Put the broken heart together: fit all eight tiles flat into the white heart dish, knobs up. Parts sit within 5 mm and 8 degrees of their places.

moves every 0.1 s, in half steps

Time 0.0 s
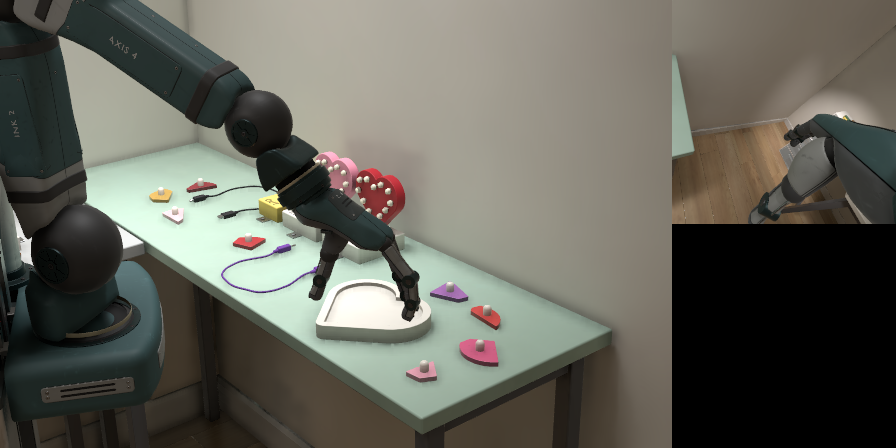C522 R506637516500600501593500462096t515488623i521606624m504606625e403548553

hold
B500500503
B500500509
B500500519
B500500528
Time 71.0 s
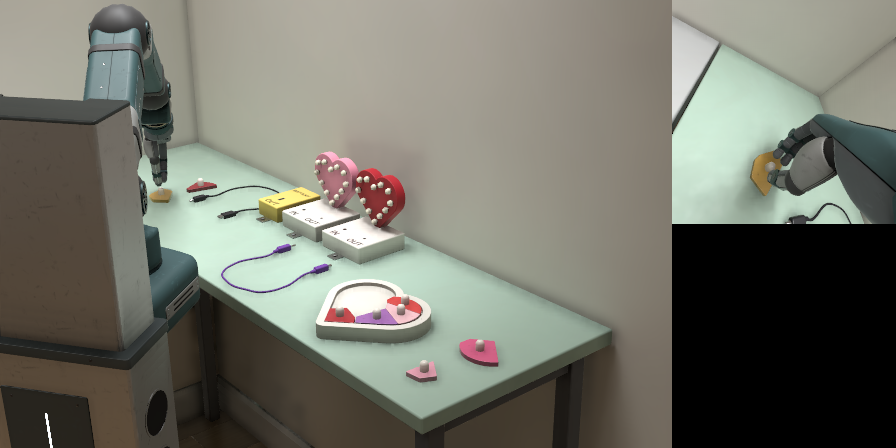C522 R401686766501600491494509599016t515531624i524563626m507562626e411587665

R500510507
R499512509
R499518504
R500524500
R500520500
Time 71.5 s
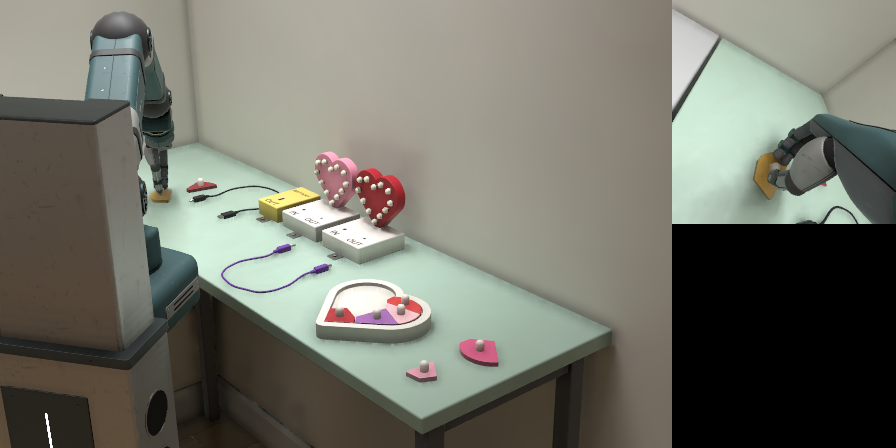C522 R401690768501600491494509599016t515531624i524563626m507562626e411591667

R500510500
R500504500
hold
Rt500505500i500494500m500494499
hold
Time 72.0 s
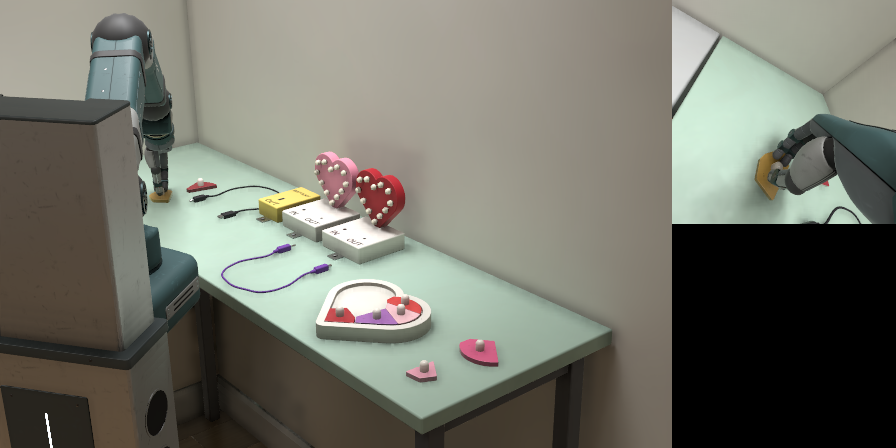C522 R401691768501600491494509599011t515533624i524560626m507560625e411592668

R500502500t500505500i500494500m499494500
Rt500499500i500494500m499500500
Rt500499500i500494500
Rt500503499i499498499m500498499
Rt500506499m500496499
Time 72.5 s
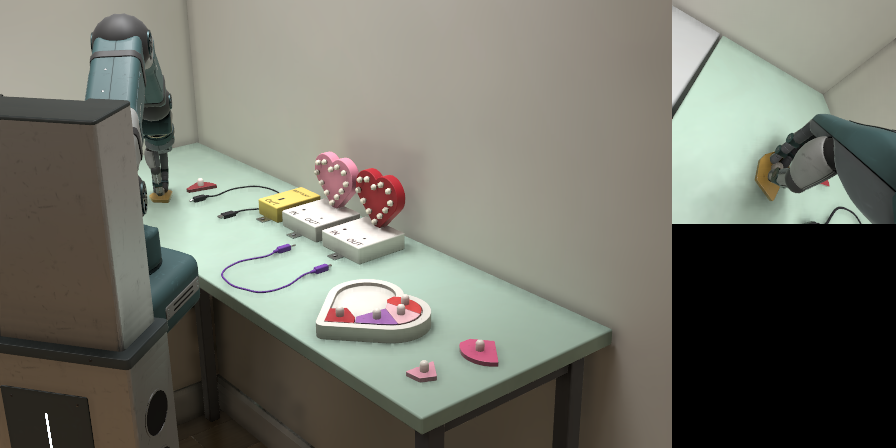C522 R401692768500600491494509599007t515533625i524553626m506558625e411592668

Ri499500499
Ri500499499
Rt500504499i500498499
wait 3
R500498500
R501496498
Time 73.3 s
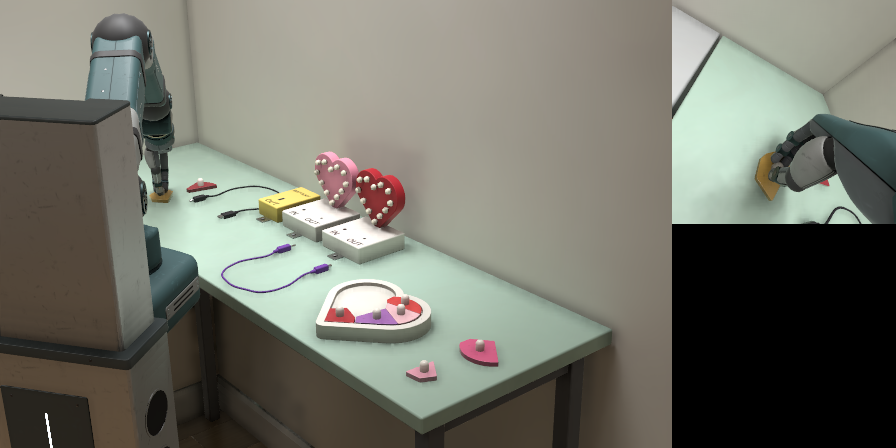C522 R401691768501600491494509599006t515534625i524554625m506557626e411592668

R501492498
R500486500
R501476498
R507456490500502500500
R516438477499504502500
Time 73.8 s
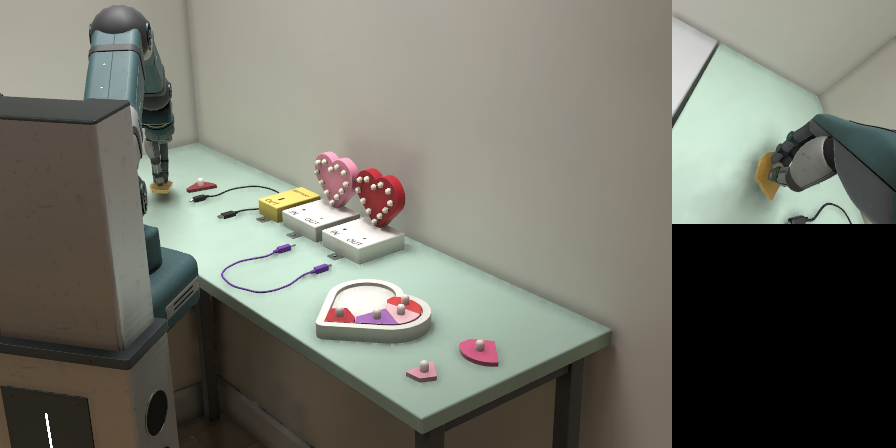C522 R401686767500600491494509599006t515535625i524554625m506557626e411588666

R534440455499508502500
R550456432499512502500
R560478417498514503500
R566492412498516503500
R566500412499516502500
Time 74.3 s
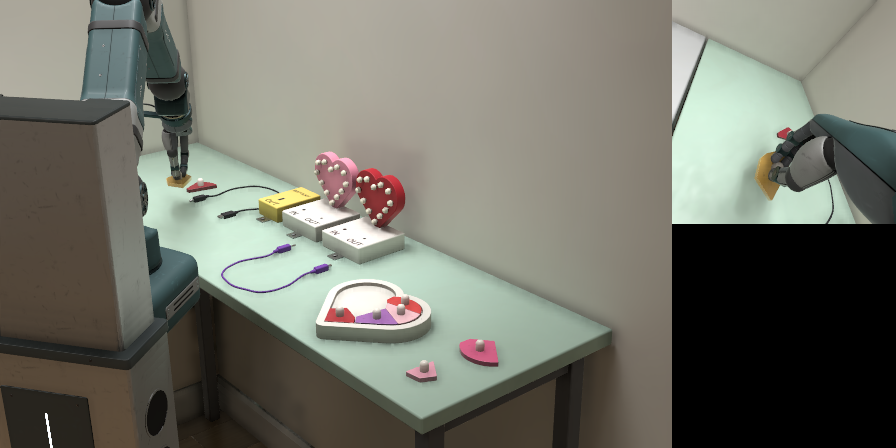C522 R415676748497600491506509599006t515535625i524554625m506557626e417571652

R566500412499516502500
R567500410499518502500
R569500412499518502500
R569500412497518500500
R567500410497516500500
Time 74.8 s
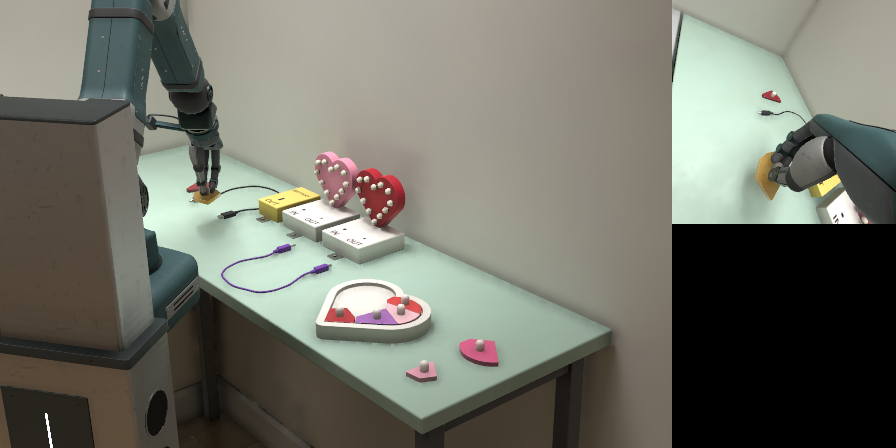C522 R434676722494599492524509597006t515535625i524554625m506557626e422560637

R567500410498516499500
R569498412498518499500
R570498410497518498500
R569500412497518498500
R569500412497518498500
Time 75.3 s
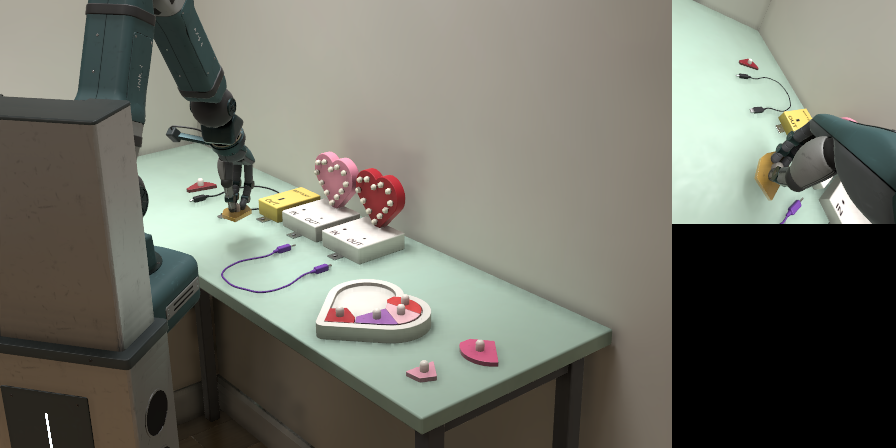C522 R451676697493599492540510591006t515535625i524554625m506557626e426553623

R572500411496518495500
R573500409496518495500
R571500408496518495500
R570500410495518494500
R571500408493518495500
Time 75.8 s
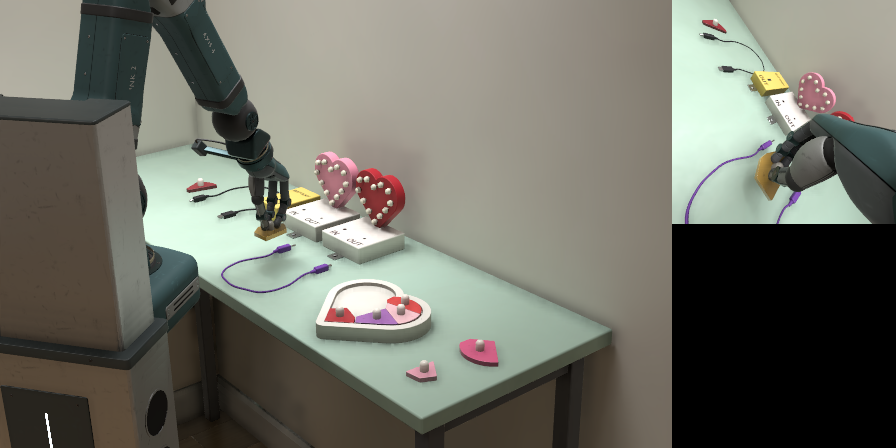C522 R467676676496599491554510584006t515535625i524554625m506557626e427550611

R571500408493520495500
R571498408493520495500
R572498407492520494500
R572500407492518494500
R572500407492518494500
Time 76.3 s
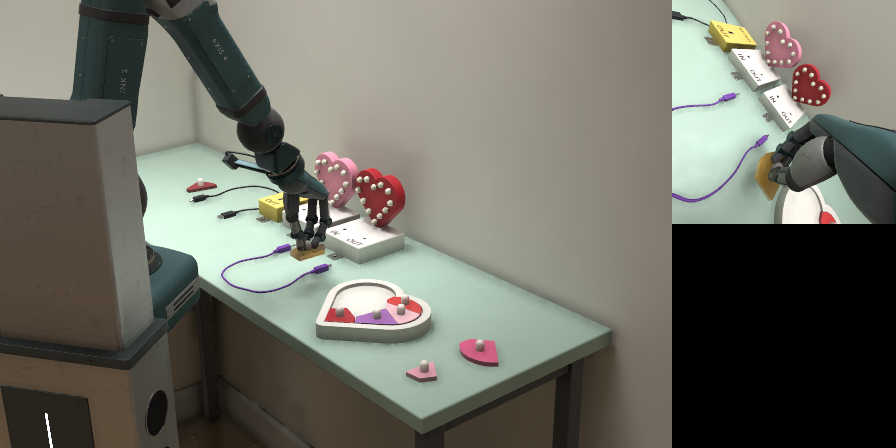C522 R486676649498599485570512570006t515535625i524554625m506557626e428549603

R572500407492520494500
R572500407492520494500
R571500405491518496500
R568500409492518497500
R563504417492516497500
